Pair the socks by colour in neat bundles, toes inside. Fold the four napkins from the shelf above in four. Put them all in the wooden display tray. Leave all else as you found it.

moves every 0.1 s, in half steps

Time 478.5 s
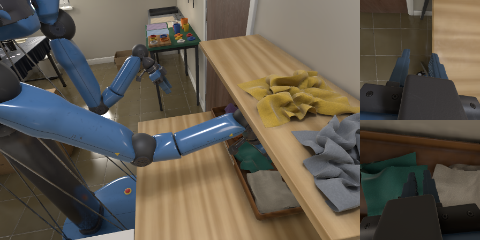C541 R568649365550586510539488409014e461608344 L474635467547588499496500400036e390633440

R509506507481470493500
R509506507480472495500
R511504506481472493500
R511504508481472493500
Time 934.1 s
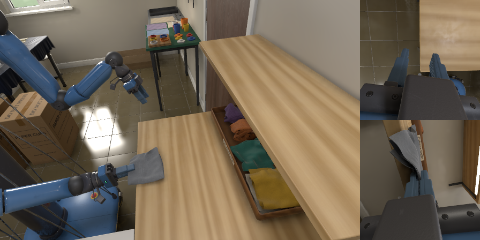C541 R439664370596497527497400499006e329621314 L445637451542591498496500400039e350620437

R510464497496500512500
R513464496496500514500
R519462497496500516500
R518462499496500516500
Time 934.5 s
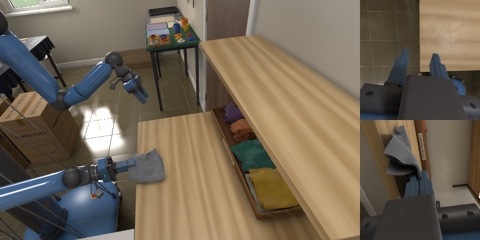C541 R442656369596509527508400502006e325620312 L445637451542591498496500400039e350620437

R516468498496500512500
R514472498497500510500
R512474498497500510500
R515474496496500512500
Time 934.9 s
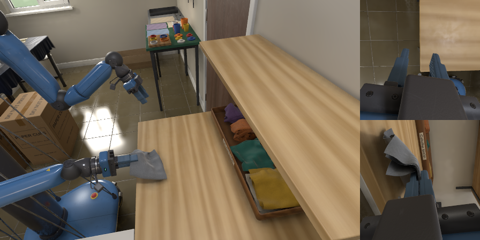C541 R445649369595517527517402505006e323620313 L445637451542591498496500400039e350620437

R517474496496500512500
R519474497496500512500
R523474497496500514500
R525472498496500516500
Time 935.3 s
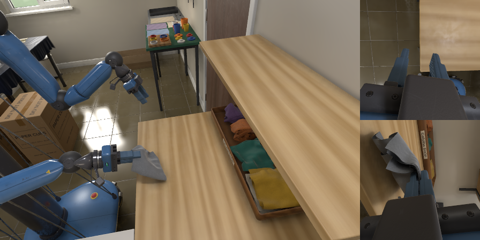C541 R450643368593527526526404507006e325620315 L445637451542591498496500400039e350620437

R525470498496500516500
R525468498496500514500
R519466495496500512500
R513464494496500512500
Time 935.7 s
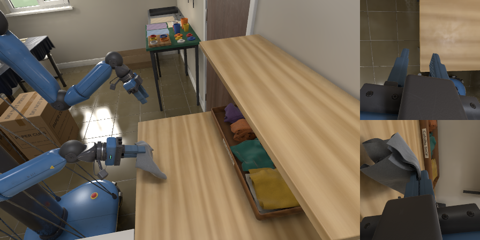C541 R455636367589537525536407510006e330622319 L445637451542591498496500400039e350620437

R511462494497500510500
R513462494497500508500
R513462492499500508500
R513462492499500510500
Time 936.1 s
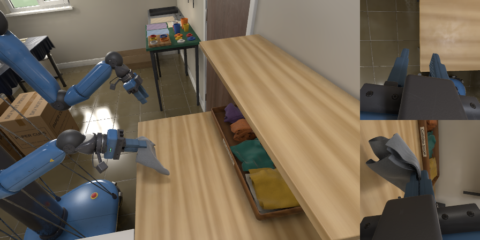C541 R458628366586544525542410512006e335622322 L445637451542591498496500400039e350620437

R509474495
hold
R500498498
hold
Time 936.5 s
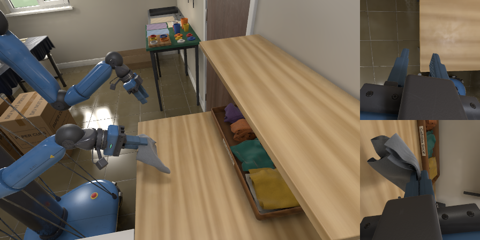C541 R459625365585546525544411513006e338623323 L445637451542591498496500400039e350620437

hold
hold
hold
hold
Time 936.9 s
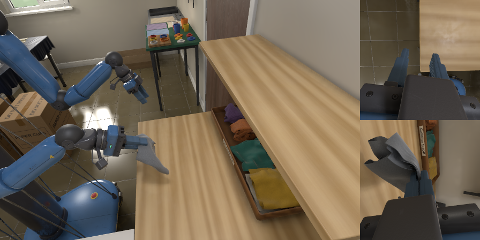C541 R459625365585546525544411513006e338623323 L445637451542591498496500400039e350620437

hold
hold
hold
hold
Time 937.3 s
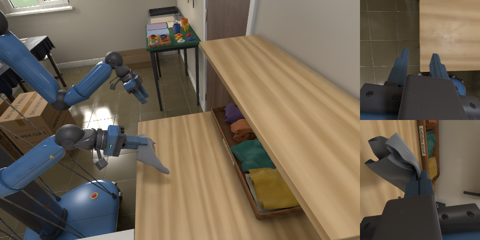C541 R459625365585546525544411512006e338623323 L445637451542591498496500400039e350620437

hold
hold
hold
hold
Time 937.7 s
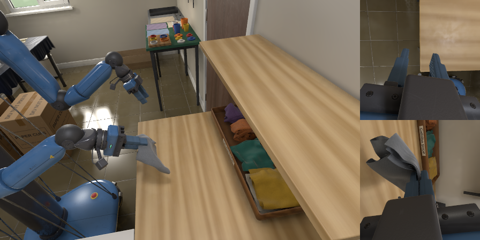C541 R459625365585546525544411512006e338623323 L445637451542591498496500400039e350620437

hold
hold
hold
hold
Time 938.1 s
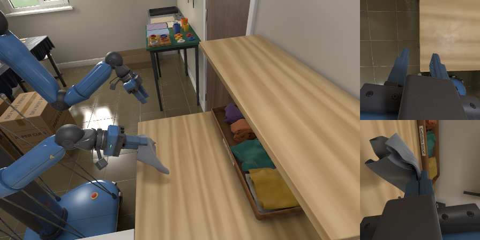C541 R459625365585546525544411512006e338623323 L445637451542591498496500400039e350620437

hold
hold
hold
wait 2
B501500500
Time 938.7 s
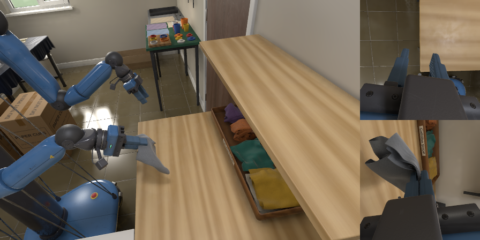C541 R459625365585546525544411512006e338623323 L445637451542591498496500400039e350620437

B505500500
B511500500
B517500500
B522500500
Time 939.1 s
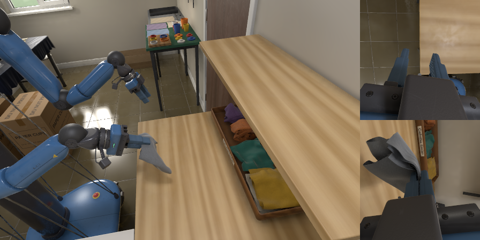C541 R462624366585546525544411512006e342623324 L448637452542591498496500400039e355620437

B526500500
B530500500
B533499500
B535499500
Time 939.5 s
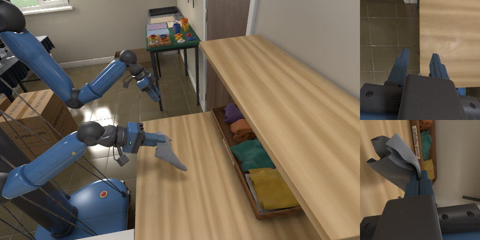C541 R474625367585546525544411512006e355623325 L460637453542591498496500400039e368620439

B537500500
B538500499
B538500499
B537500500
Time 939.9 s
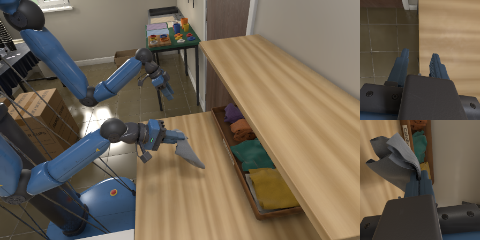C541 R493625369585546524544411512006e372623328 L479637455542591498496500400039e384620441

R498498500 B535500500
B532499500
B529500500
B526500500
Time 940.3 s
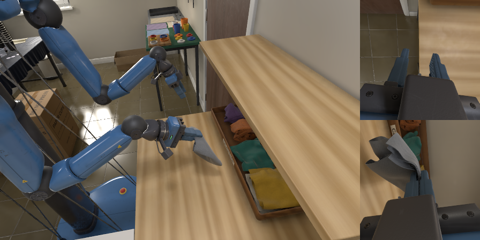C541 R508625371585546524545411512006e386623329 L493637457542591498496500400039e399620443

B521500500
B516500500
B511500500
B506500500
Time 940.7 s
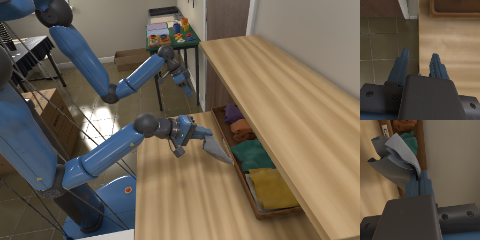C541 R515625372585546524545411512006e394623331 L501637459542591498496500400039e407620444

hold
hold
hold
hold
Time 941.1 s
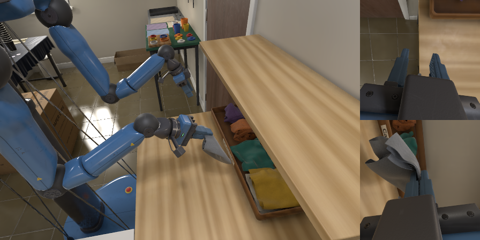C541 R515625372585546524544411512006e394623331 L501637458542591498496500400039e407620444

hold
hold
hold
hold
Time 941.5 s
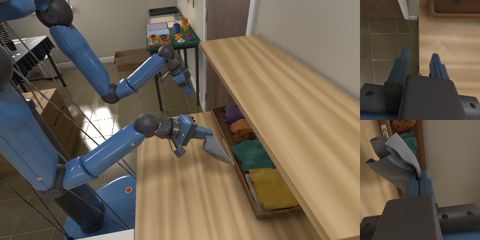C541 R515625372585546524544411512006e394623331 L501637459542591498496500400039e407620444

hold
R520494503 L501496492499508496500
R542490506 L504494484497518493500
R551490507 L507494483497522493500
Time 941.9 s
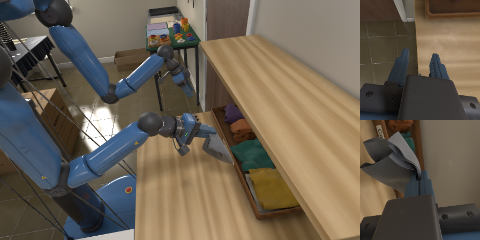C541 R520623373585546524544411512006e399623332 L501636457544590494489499401039e406620444

R549490507500500500500 L507492483497520492500
R548488507 L505492482495520491500
R548490507500500498500 L503492482495522491500
R557496508 L503492482497522492500
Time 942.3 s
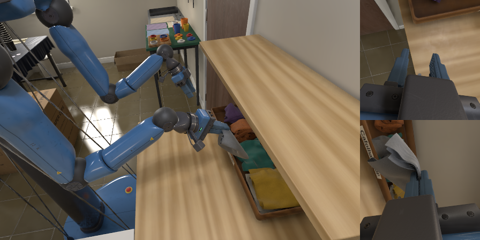C541 R531621375586545525544411512006e410622336 L503635453548586484473498404039e406620445

R569500510 L505492482497520493500
R573504511500500498500 L505494482497520493500
R573504511 L505494482495520491500
R571504510 L503492482495520491500
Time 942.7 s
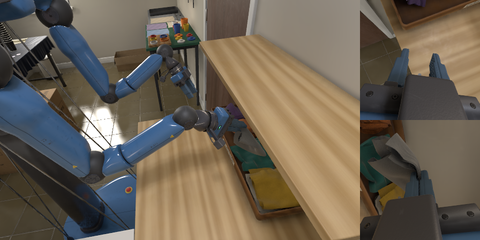C541 R547622377586544525543410512006e423620340 L504633449550583474458497409039e406620445

R569504510 L503490482497520492500
R557508508500500502500 L503490480497522492500
R546512507499500504500 L503492480495522493500
R542514506497500506500 L503492482495520493500
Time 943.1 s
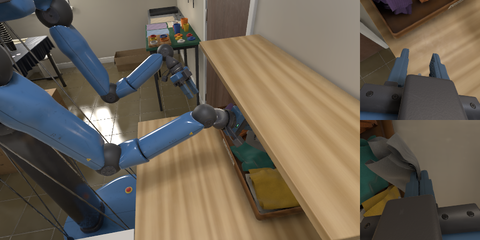C541 R561624379586546525544411512006e435615343 L504631445550579464444498418039e406620446

R540514506497500506500 L502492484497520492500
R540514506499500506500 L503492482497520492500
R538512505499500506500 L502492484497518492500
R522506503 L501494490499512496500
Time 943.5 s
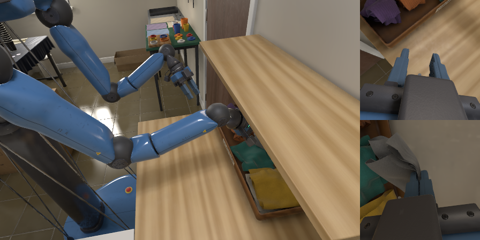C541 R570627380583550524548413514006e444611345 L505630441549575455432500427039e407620446

R506502501
hold
hold
hold
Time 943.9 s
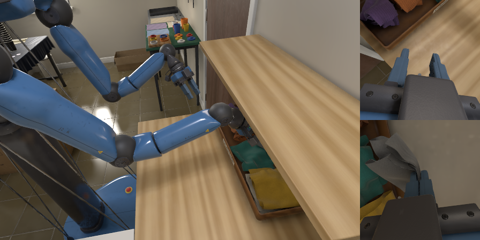C541 R571628380583550524548413514006e445610345 L505629440548575454430500428039e408620447

hold
hold
hold
hold
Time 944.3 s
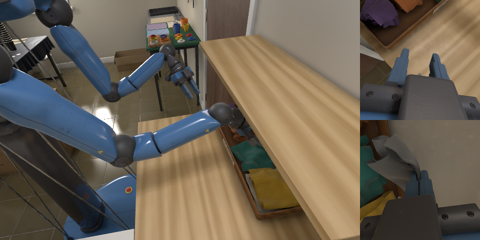C541 R571628381583550524548413514006e445610345 L505629441548575454430500428039e408620447

hold
hold
hold
hold
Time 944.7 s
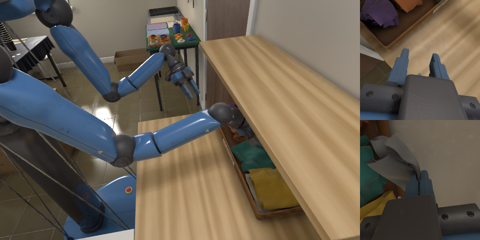C541 R571628380583550524548413514006e445610345 L505629441548575454430500428039e408620447

hold
hold
hold
R518498503
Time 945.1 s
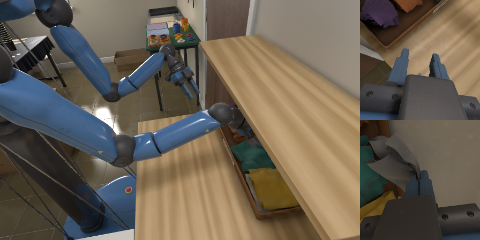C541 R571628380583550524548413514006e445610345 L505629441548575454430500428039e408620447

R537496507500500498500
R545494509
R541496508500500498500
R528504504
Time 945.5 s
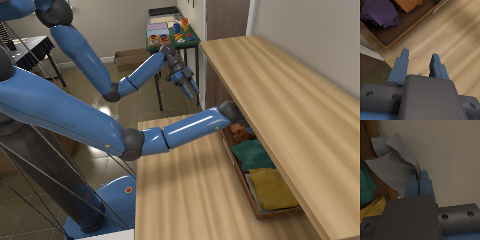C541 R580627382584549524547413513006e453605347 L505629441548575454430500428039e408620447

R512512502500500502500
R504514501
R502516500500500502500
R498518500500500502500
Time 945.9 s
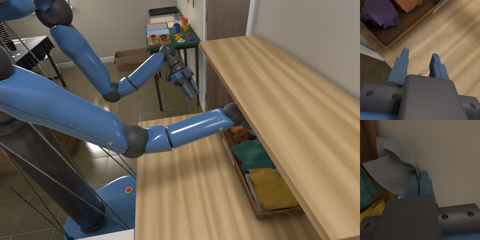C541 R581630382583550524548413514006e455603348 L505629440548575454430500428039e408620447

R494516499500500502500
R490516499500500502500
R488516498499500504500
R480518497497500504500
